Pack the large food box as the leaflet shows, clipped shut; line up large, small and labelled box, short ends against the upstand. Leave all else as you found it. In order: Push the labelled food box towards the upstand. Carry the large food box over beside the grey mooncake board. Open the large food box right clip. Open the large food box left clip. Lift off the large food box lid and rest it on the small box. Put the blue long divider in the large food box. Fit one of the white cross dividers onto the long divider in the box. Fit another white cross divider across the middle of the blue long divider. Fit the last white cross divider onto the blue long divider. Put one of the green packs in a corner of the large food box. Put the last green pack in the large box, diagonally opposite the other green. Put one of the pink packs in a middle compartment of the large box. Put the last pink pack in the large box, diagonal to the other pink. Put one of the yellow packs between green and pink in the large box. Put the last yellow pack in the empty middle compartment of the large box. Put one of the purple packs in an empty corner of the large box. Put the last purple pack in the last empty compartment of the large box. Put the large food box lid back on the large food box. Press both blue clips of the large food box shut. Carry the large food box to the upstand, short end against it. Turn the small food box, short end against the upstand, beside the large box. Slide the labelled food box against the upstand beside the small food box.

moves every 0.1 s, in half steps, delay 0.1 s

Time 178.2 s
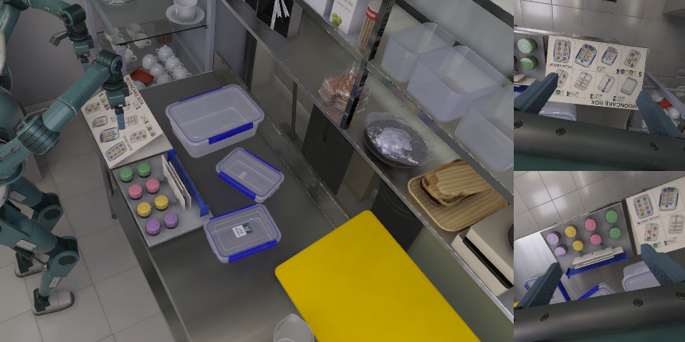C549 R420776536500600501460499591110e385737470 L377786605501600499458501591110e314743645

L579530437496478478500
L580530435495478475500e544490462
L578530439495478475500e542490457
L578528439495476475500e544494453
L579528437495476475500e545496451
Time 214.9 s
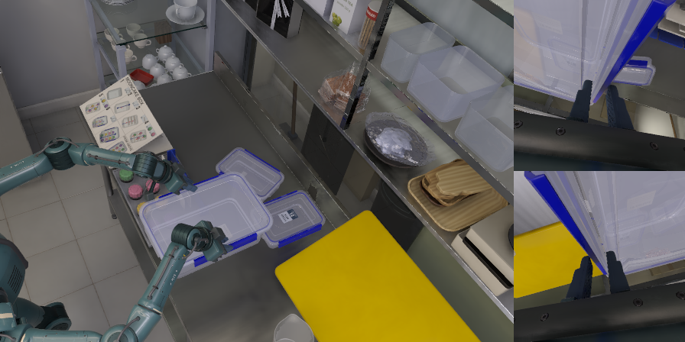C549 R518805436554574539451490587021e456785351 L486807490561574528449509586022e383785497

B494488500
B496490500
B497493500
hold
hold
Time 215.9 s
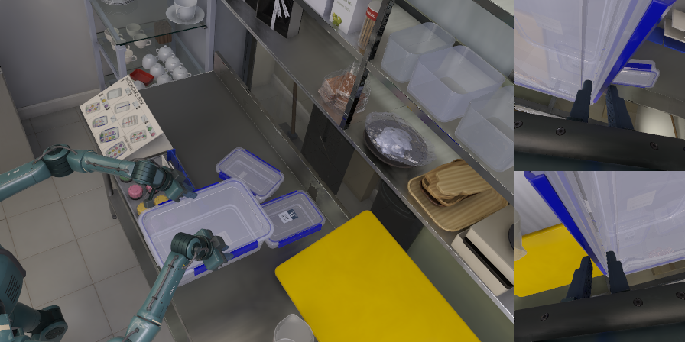C549 R518805430554574539451490587021e456785344 L487807484561574529449509586022e384785490

hold
R501530494500502500500 L504530497500502500500
R501564489 L508562493
R503580490500502500500 L507580495500502500500
R500578496 L501580498
R496578498 L497578501498500499500
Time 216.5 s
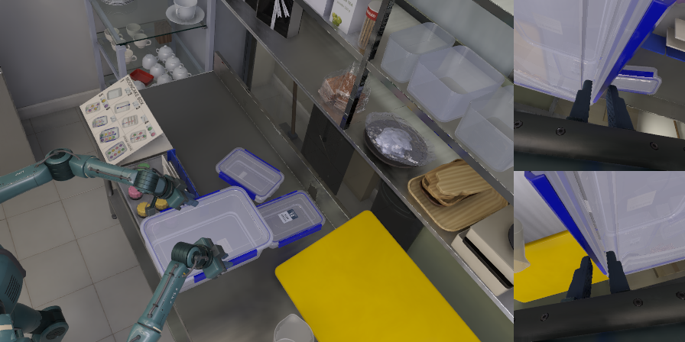C549 R519816428555574539453490587021e457791341 L488818483561574528450508586022e384791490

R496578498e498530490 L497580501e495536506
R499578497e497528492 L499578502e496534503
R499574497e497530496 L497574501e495536502
R498556499e497524496 L496556503e498528499
R499536497 L499536502e498516499
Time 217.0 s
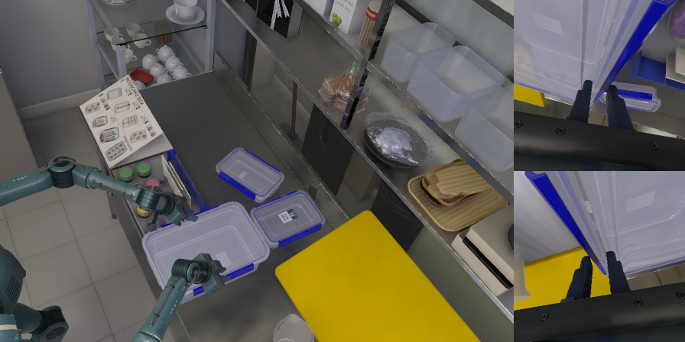C549 R519838428555574538453490588021e456800339 L488840483561574528451509586022e383802491

R499514497 L499514502
hold
hold
hold
R499506497499500502513 L499502502500500500513
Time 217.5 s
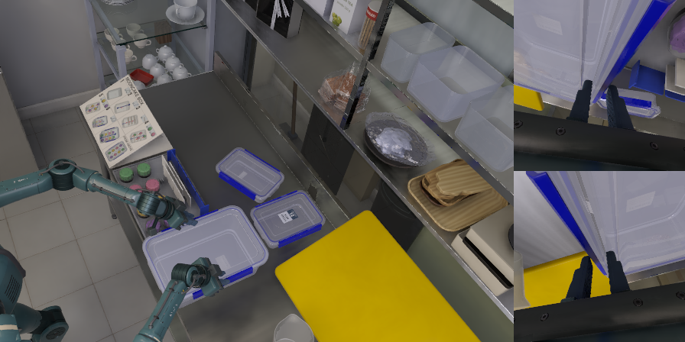C549 R519842428556574538452490587021e456802339 L488844483562574527451509586022e382804491

hold
L501502498
hold
hold
hold
R499486502 L501482498
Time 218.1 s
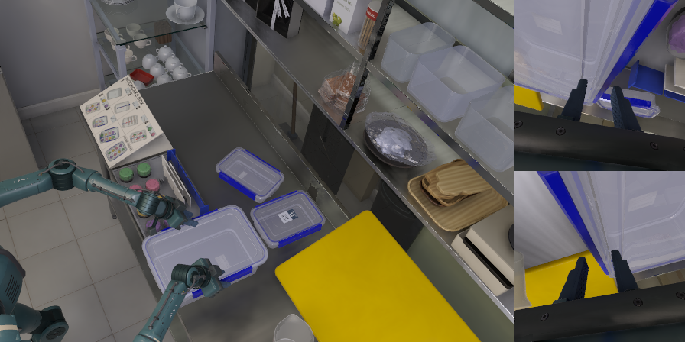C549 R519842428556574538453490588034e456802339 L487844483562574528450509586034e382804492

R496466500502500501466 L501462494499500502540
R486446488508500502500 L501450476500500504540
R469446473512500506500 L502454452501500507540
R456468455520500510500 L504478426501498512534
R442490446528500512500 L505504411500498513500
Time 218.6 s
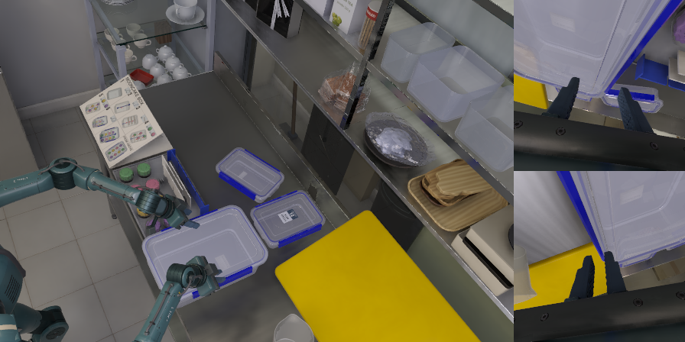C549 R514832424553573544453483587011e456799333 L488835476559576527450507586059e385799489

R436502440531500514500e467506393 L504516403501498516500
R436500440529500513500e459502396 L504514405501498516500
R434500439529500513500 L503514403500500513500
R435504442529500513500 L503514410500500513500
R448524453526500511500 L501508445500500509500
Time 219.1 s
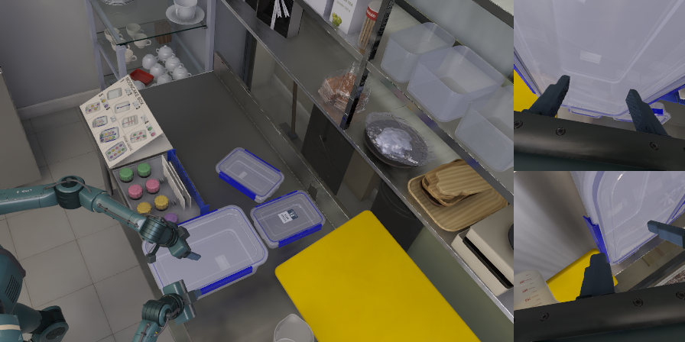C549 R497831407546563562456455578000e446801306 L489839450547583528449500586080e395797470

R461542467518500509500
R480534483508500506500
R494510495504500502500 L502500501
L501500498
R500500500
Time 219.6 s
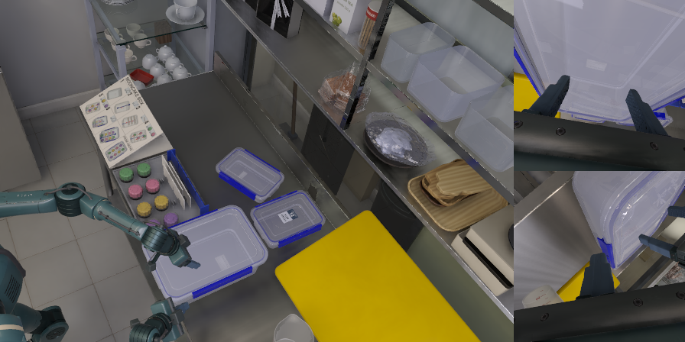C549 R490837401543558569459444572000e437802294 L489839445545585528448499586080e397797463

hold
hold
R502500501
L501502503
hold
hold
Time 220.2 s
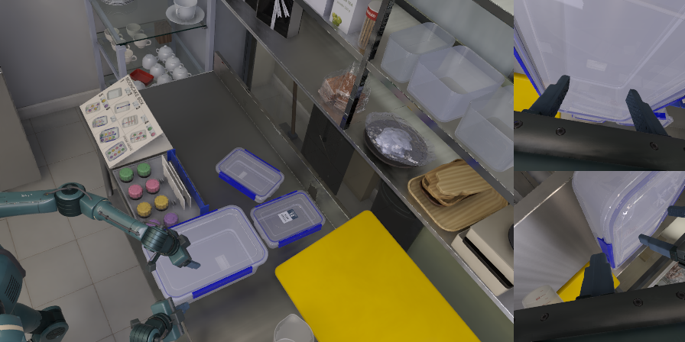C549 R490837401543558569459444572000e438802294 L489839445545585528449499586080e397797463

hold
R503530515 L499508497
R507560530 L499518497500502500500
R510568537 L499526497e497504505
R510558537500502500500 L498524499498502499500e498506508
R510536534 L497522496
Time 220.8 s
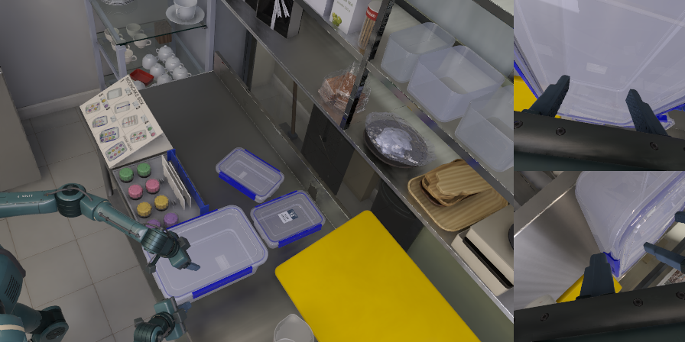C549 R492847407543558569459444572000e441807299 L489843445545585528449499586080e397798463

R508516529 L497524496
R507506517 L497526496
hold
R508496497 L497526496495502504500
R512488495
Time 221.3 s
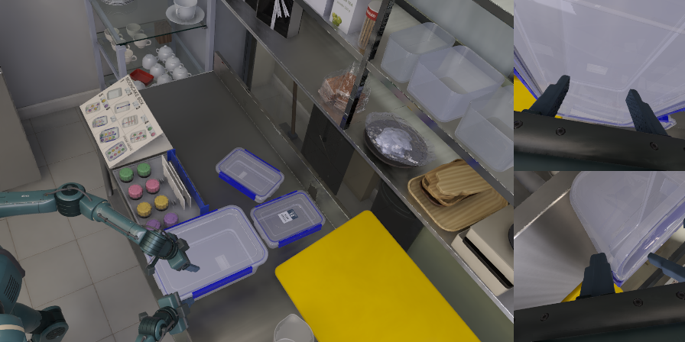C549 R494852413544558569460444573000e444811305 L489843445547583528450499587080e397799464

R515486492
R517482493 L497526496495500504500
R517476493
R514476498
R510478503 L497526496
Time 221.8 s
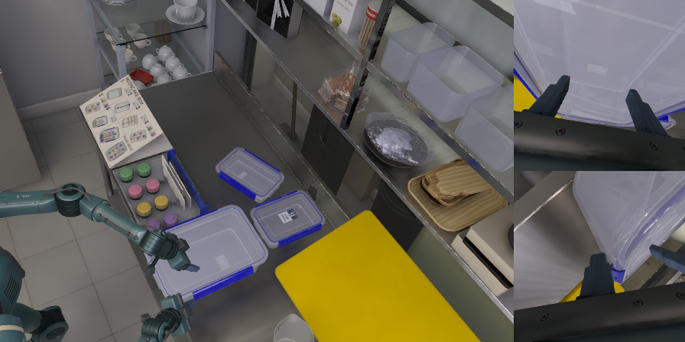C549 R496849410543559568460445573000e443809304 L489843445547583528450499587080e397799464

R509478505
R509476505
R509480505e503486499
R507486508
hold
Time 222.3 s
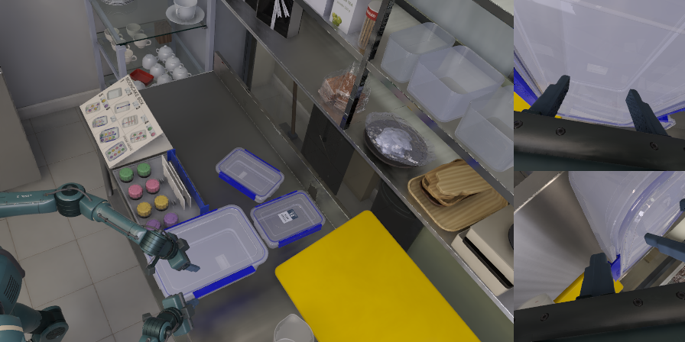C549 R497845409544558568460445573000e443806303 L489843445547583528450499586080e397799464

hold
R492486485 L497492496
R482470464 L494460499494502504460
R484436469 L483434511492500494460
R492410498496500498540 L464440522490498488460
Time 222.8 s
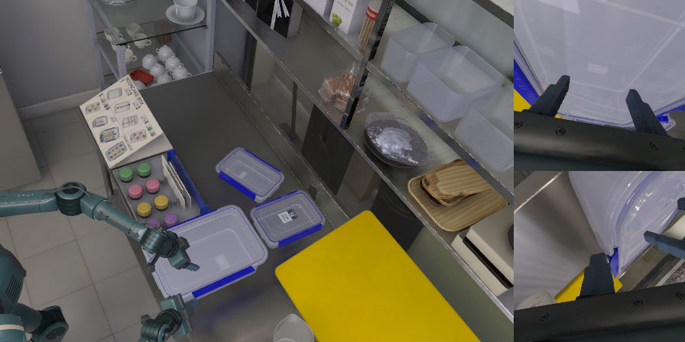C549 R496841405544558569460444573000e441804299 L489840445546585526450500587080e397798465

R494418538486498497540 L448470541485498481500e455504605
R488448568474496498540 L436494550481496477500
R486478585466496496540 L427506555479496476500
R484500593462496494540e555480625 L425504554479496476460
R483514595463496493540e544476633 L426504552480496474460
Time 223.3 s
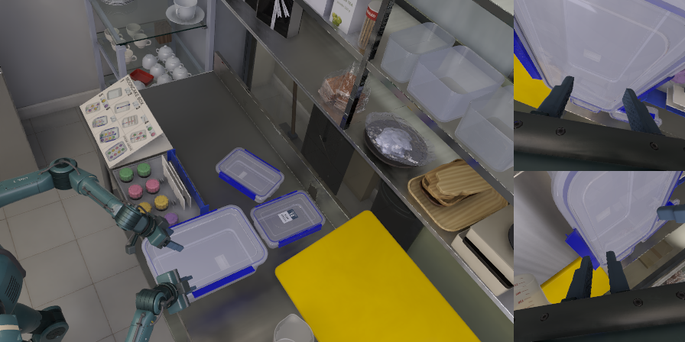C549 R493825417544568559457458580025e449800312 L474832455560578516450521584065e383801492

R484514593463496493540 L426504552480496474460
R484514593462496494537 L426506552479496476460
R484516593464496495500 L429508551479496476462e383532557
R487534579470496493500 L442528542484498478500e397528539
R490548560476496494500 L457544532488498485500
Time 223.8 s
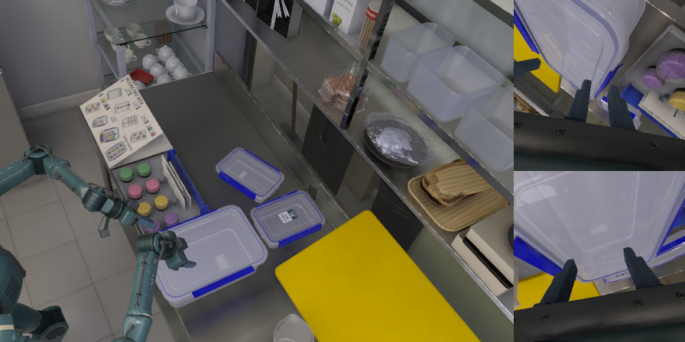C549 R488829442545582534453489587070e457793349 L454834469577563505455549575020e354811512

R495536531487498498500 L477534515
R498514508
L501502498
L500502500500500500500
hold
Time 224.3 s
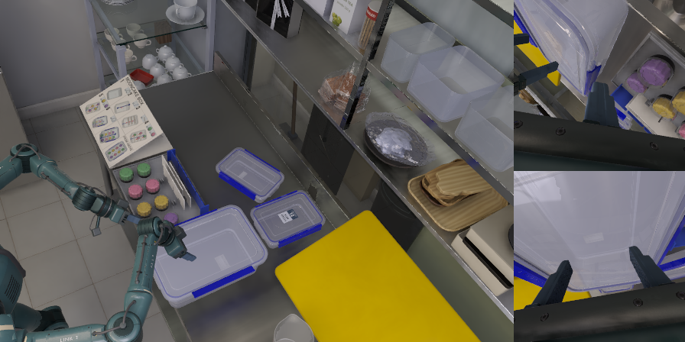C549 R486836450546585526451500587080e455794362 L448840473581558502458556572000e343815515

R500502500 L503504499
R500510500 L518530496
R500520500 L534558490
R500526500 L541568490
R498526499 L541560490499500497500
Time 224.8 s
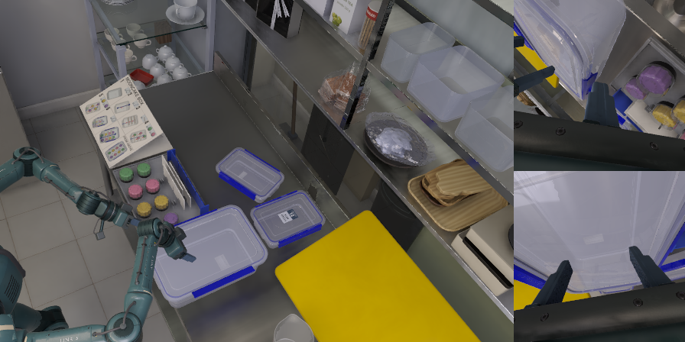C549 R486838451546585526451500587080e455795362 L452847472581558502458556572000e345819513

R498524499 L538538492
R498524499 L532518494
R498520499 L518504496
R498520499 L507502499
L503496508
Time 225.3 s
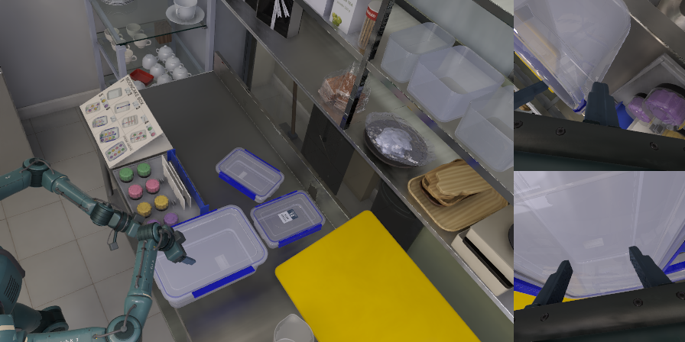C549 R486842451547584527451499587080e455798361 L460855470582557502459556572000e352825508

L500488513e498484508
L501484516
L502480519
L503476515501500498500
R496520498 L504476509
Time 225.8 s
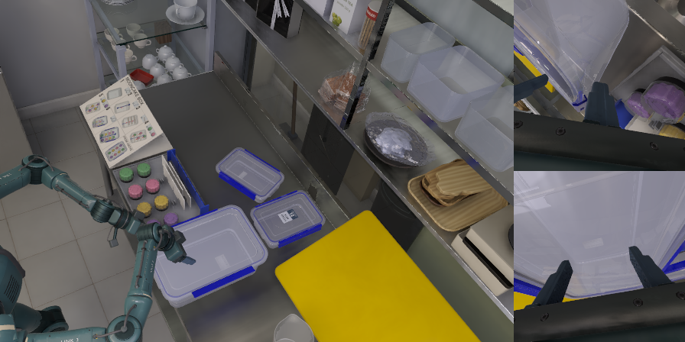C549 R486842451547584528452498588080e455798361 L460854473581558502459556572000e351822510

L504480506
L504480505
L506482505
L507482504
L506486501
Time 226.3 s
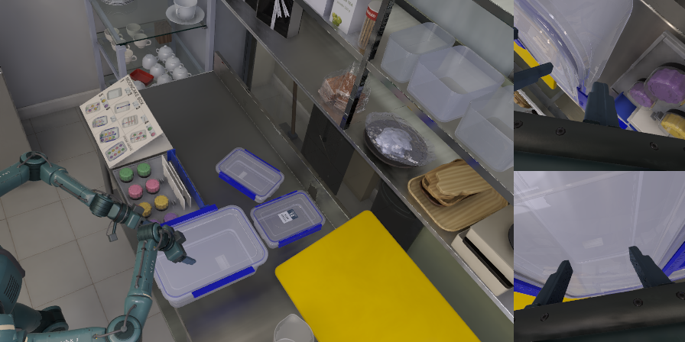C549 R486842451547584528452498588080e455798361 L459849475582558502459556572000e350820511

L504494500
hold
hold
R496486498e500480504 L497494514
R497452496495498502460 L490494529501500498500
R501434485505498503460 L493498532507502504500
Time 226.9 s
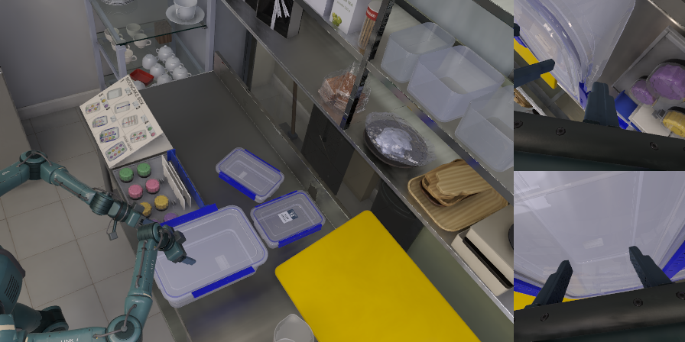C549 R486841450546585527452499587080e455797361 L460848476582558502459556572000e350819512

R504448466515500505460 L505498525512502511500
R509478448525504508460 L520500517517504515500
R510504440531504509460 L526500506517504515500
R510516436533504510460 L520498497513502509500
R509516435533504510460 L513496488e522488493
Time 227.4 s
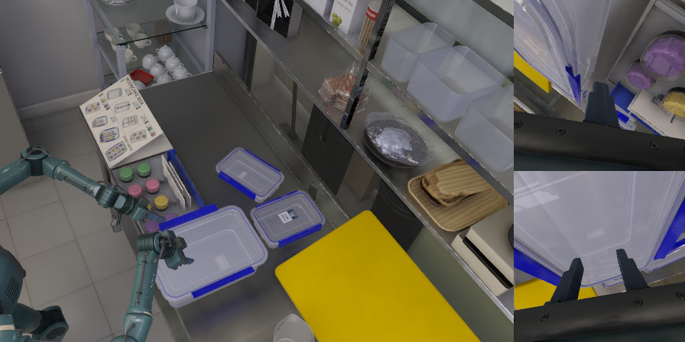C549 R488831440543581540453482586043e457796344 L462847482576564507456543579000e353814512

R508514437533504510466 L505498491
R508514437533504510500 L502498496
R509514437533504510500
R510512436533504510500
R510512436533504510500e457502413
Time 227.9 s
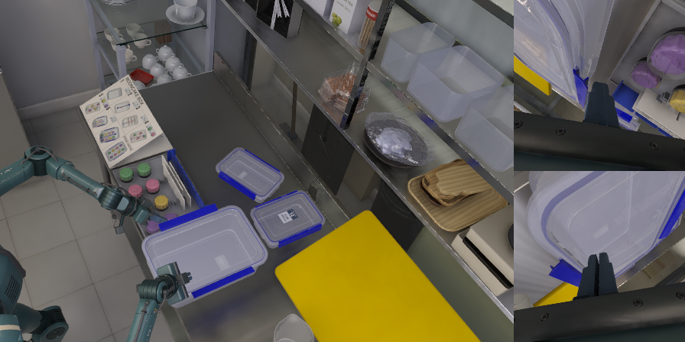C549 R490835422538568562459452578000e450804316 L464847480575565508456541580000e356812511

R508516437533504510500
R508532441530504511500
R509548448527502509500
R507562477516502504500
R502566510
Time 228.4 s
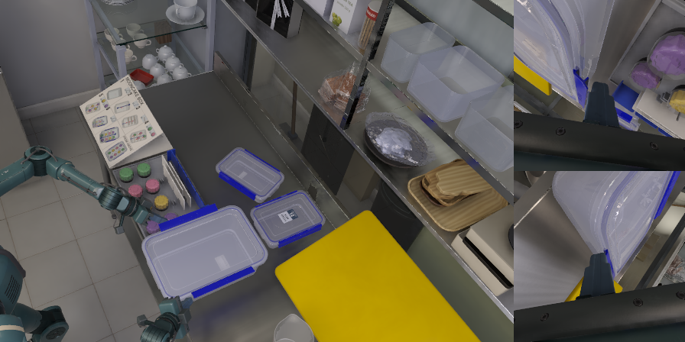C549 R493842406535551578467429562000e439805296 L464847480575565508456541580000e356812511

R498550535
R497528541 L500500500
R495510531 L503494495
R495504515 L505490489
R497500505 L506488488
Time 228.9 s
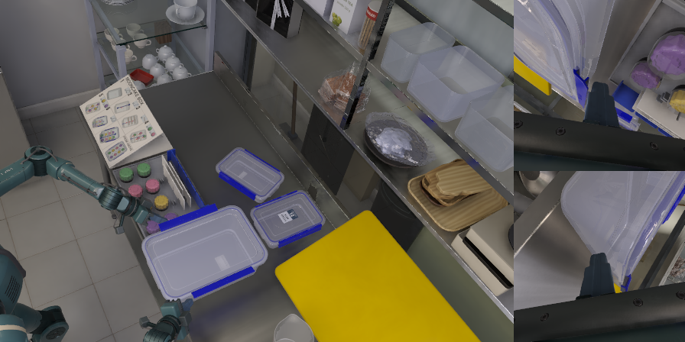C549 R493853412536549579467427560000e441812302 L464846480575565508456541580000e356812511

L508488488
hold
hold
hold
hold
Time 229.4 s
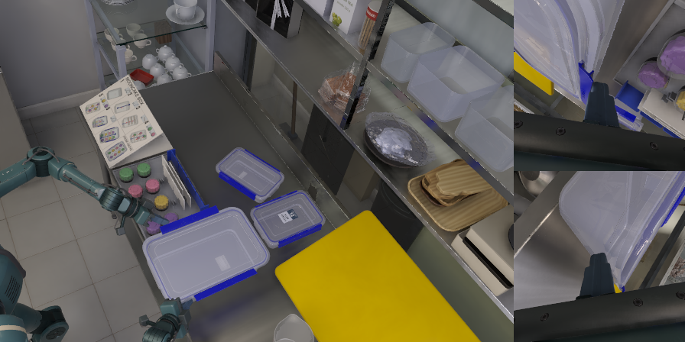C549 R492853413536549579467427560000e442812302 L465844478575565508456541580000e359812510

R504500493 L494500512
R507498481 L486494522501500503500
R497490458 L480468512506502510500
R487476442 L480438499511504517500
R491442455496500498500 L479426492514504521500
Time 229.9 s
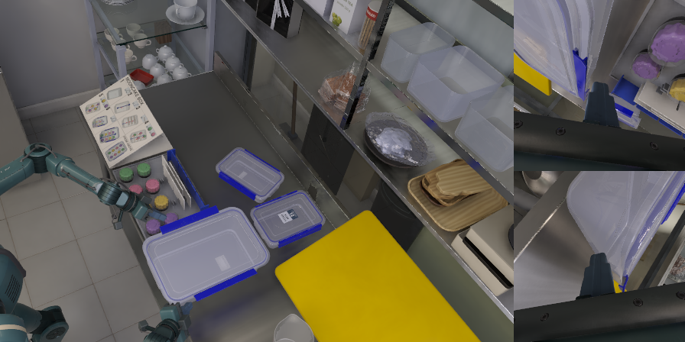C549 R492851407536549579467427560000e440810299 L462839481572568510455536582000e357809511

R504412484490498497500 L479432492515504519500
R514414503479496494500 L486460497510502512500e513458497
R521430502468496488500 L496486500e505482498
R525444499465498484500 Le500498500
R526452498465498484500
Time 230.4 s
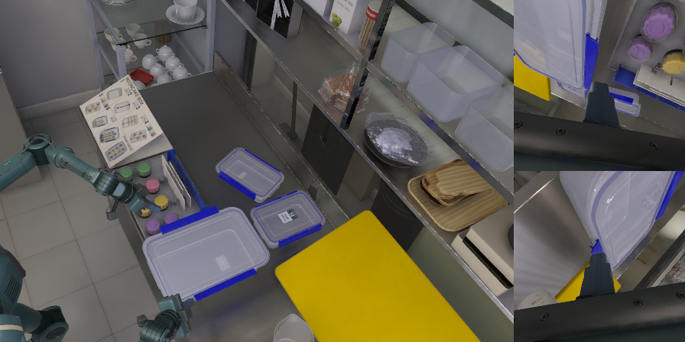C549 R495831403538561570461442572000e439802296 L459827479565575514453524585000e361798511

R526454498464498486500
R526458498464496486500e530472542
R523482498468496488500
R519508498474498489500
R510514498486500493500
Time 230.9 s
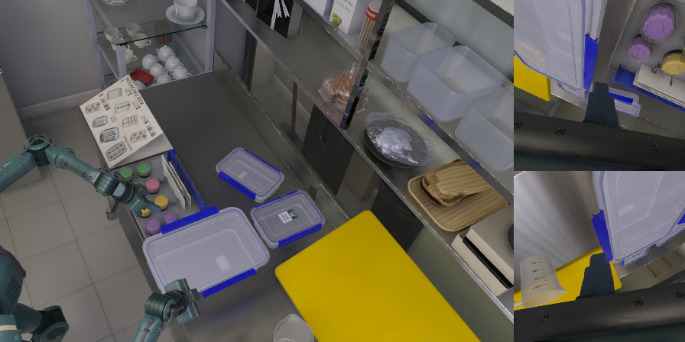C549 R501823402545574550454472584000e447796306 L459828480565575514453524585000e361799511

L501500498
hold
R500500500
R505504503 L505504503
R528520516 L527520514
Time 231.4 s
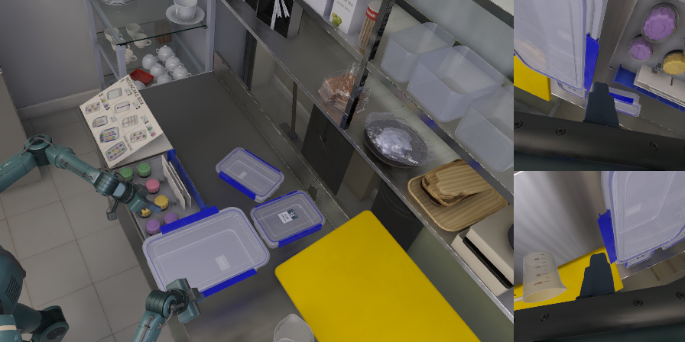C549 R502824402547575547454476585000e448796308 L459828479565575514453524585000e361799511

R550538530 L550538525499498502500
R562546536499498502500 L562546532
R564546537 L563546530500498500500e530512477
R564544537 L559542526
R561542538501500498500 L554538521500498500500
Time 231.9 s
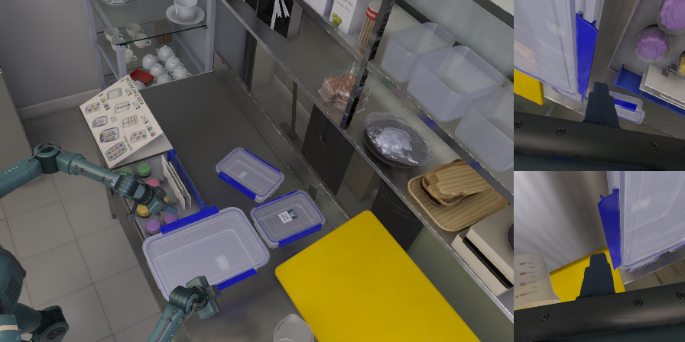C549 R516834410545576547453476585000e452800319 L473838486564576515452524584000e367802506

R544538536 L549536514
R526526533 L542530506
R509514522 L528516498
R500504513 L513504493
R495498509 L505500491
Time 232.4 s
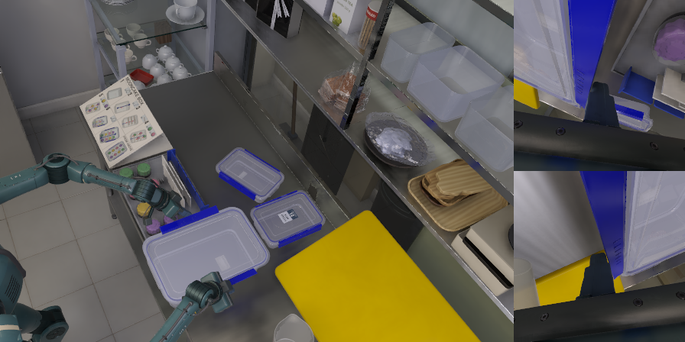C549 R524842418545576547453476585000e455804332 L483845488563576515451524584000e376805499

R495498509 L504500493
L504500493
L504500493498500499500
hold
hold
R496480507 L504480493
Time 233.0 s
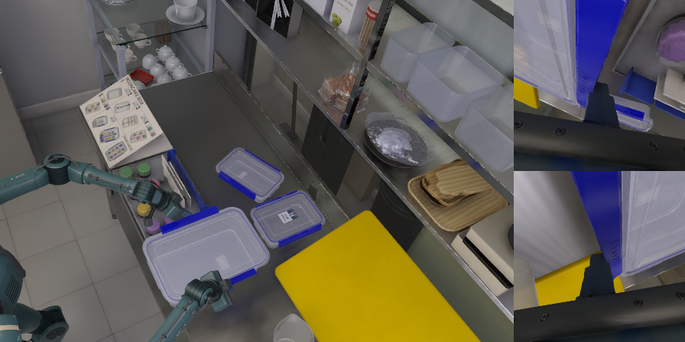C549 R524842419546576546453476585000e455804332 L484845488563576515451524584000e376805498

R496458507 L504458493
R495430506 L502430492
R495420506e504460505 L500420491
R496444507e504472506 L502444492
hold
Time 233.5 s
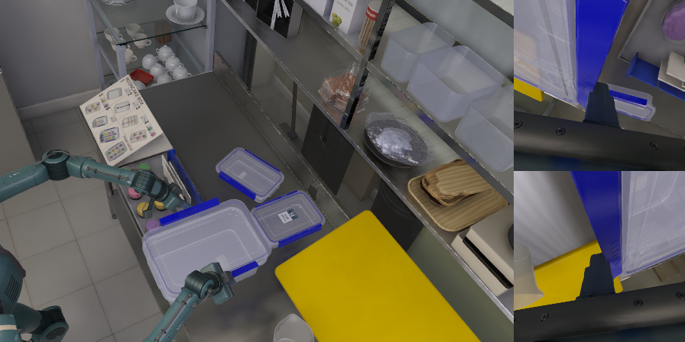C549 R524828419546576546453476585000e456798333 L484832488563576516451524584000e377800498

hold
hold
hold
hold
hold
B502501500
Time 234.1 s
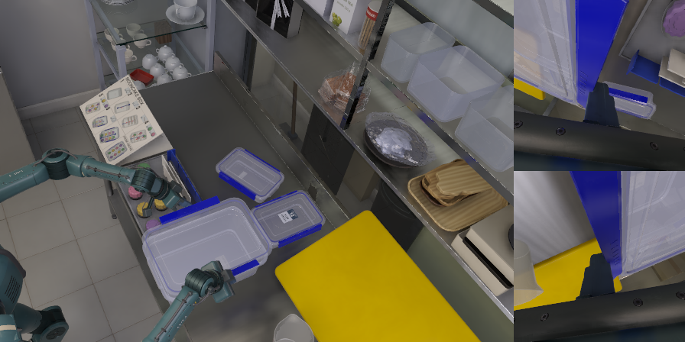C549 R524828419546576546453476585000e456797333 L484831488563576515451524584000e377799498

B503502500
B504503500
B505503500
B506503500
B507504500
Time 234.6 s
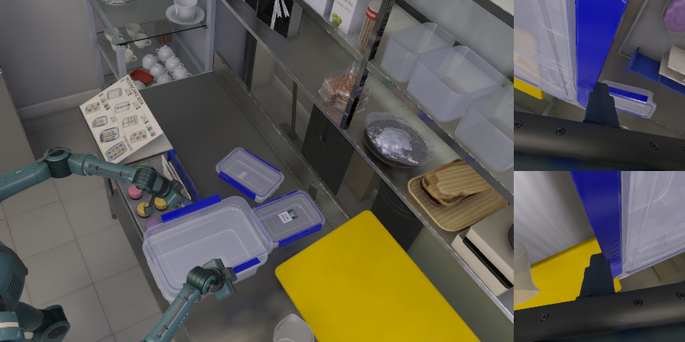C549 R525828421546576546453476585000e457797335 L485831490563576515451524584000e378799500

B507504500
L501498494 B508505500
B508505500
B509505500
B509505500
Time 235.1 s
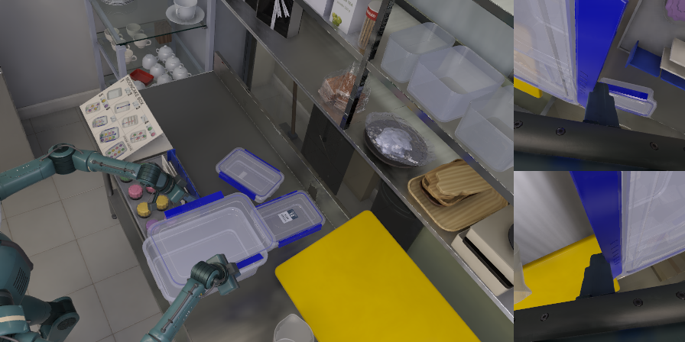C549 R528828425546576546453476585000e459797339 L487831494563576515451524584000e380799504

B509505500
B509505500
B509505500
B508505500
B507505500
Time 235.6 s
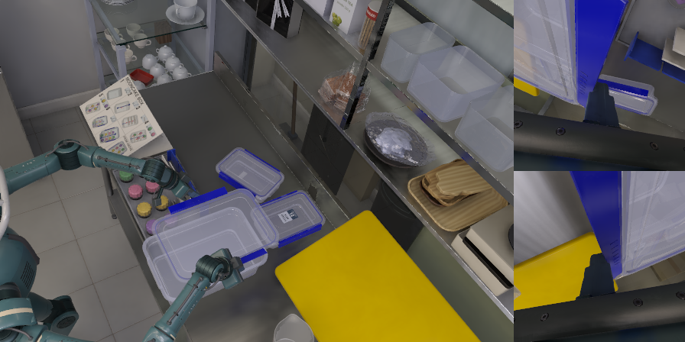C549 R531828430546576546453476585000e462797344 L490831499563576515451524584000e383799509

B507504500
B506504500
B505503500
B504503500
B504502500
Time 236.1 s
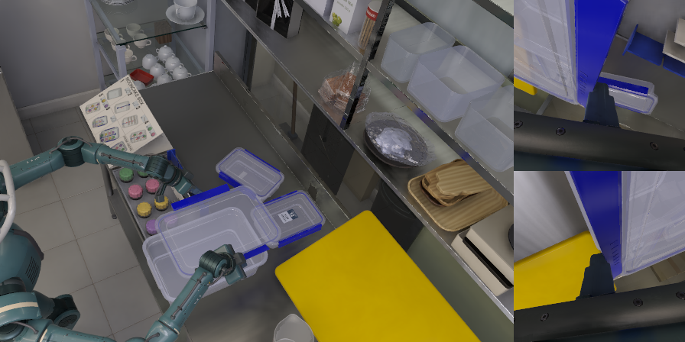C549 R532828434546576546453476585000e464797347 L492831503563576515451524584000e385799513

hold
hold
B501500500
B502501500
B502502500
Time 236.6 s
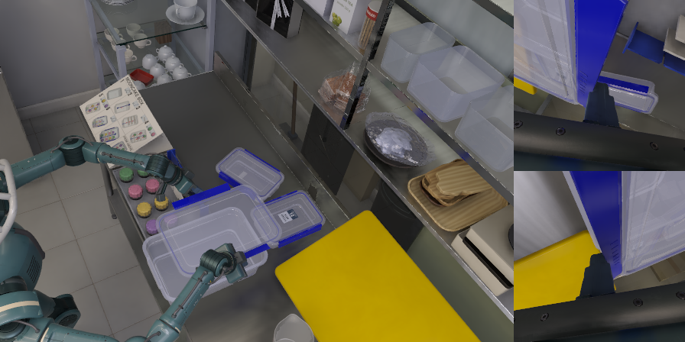C549 R533828434546576546453476585000e465797349 L493831503563576515451524584000e386799514

B503502500
B505503500
B506503499
B506504499
B507504500
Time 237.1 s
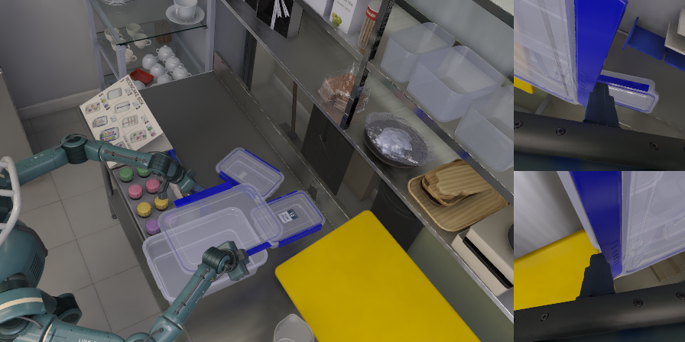C549 R534828437546576546454476585000e466797351 L494831506563576515451524584000e387799516

B508505500
B508505500
B509505500
B509505500
B509505500
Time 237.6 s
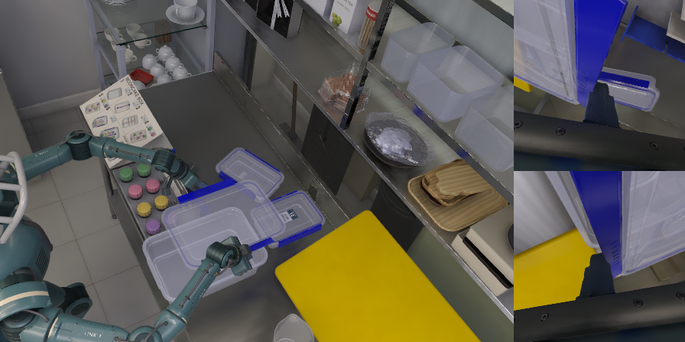C549 R537828441546576546454476585000e468797355 L497831510563576515451524584000e390799520

B509505500
B509505500
B508505500
B508505500
B507505500
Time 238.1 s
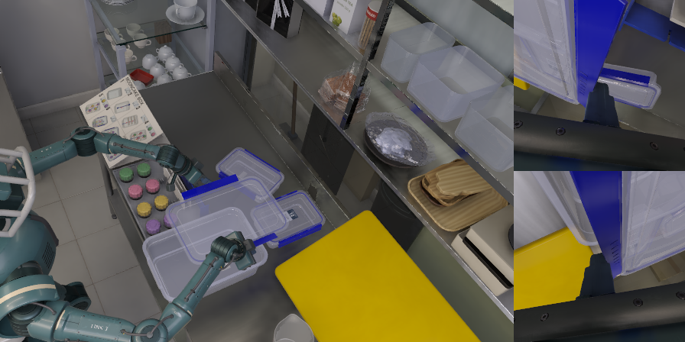C549 R540828446546576546454476585000e471797360 L500831515563576515451524584000e393799525

B506504500
B505503500
B505502500
B504502500
B503502500
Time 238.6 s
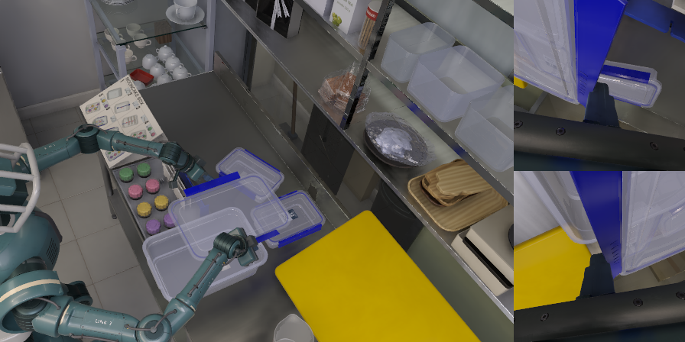C549 R541828449546576546454476585000e473797363 L501831518563576515451524584000e395799528

hold
hold
B501500500
B502501500
B503502500
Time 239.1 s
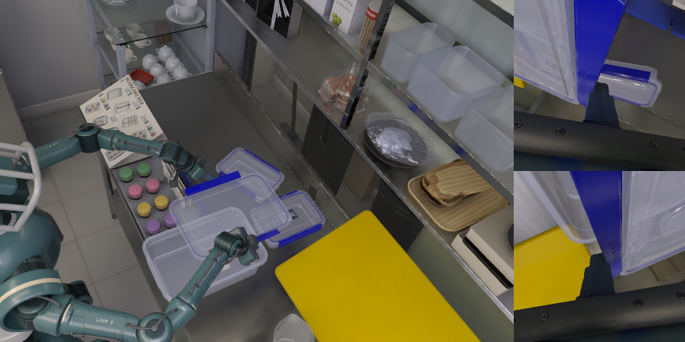C549 R542828450546576546454476585000e473797364 L502831519563576515451524584000e395799529

B504503500
B506503500
B507504500
B507504500
B507504500
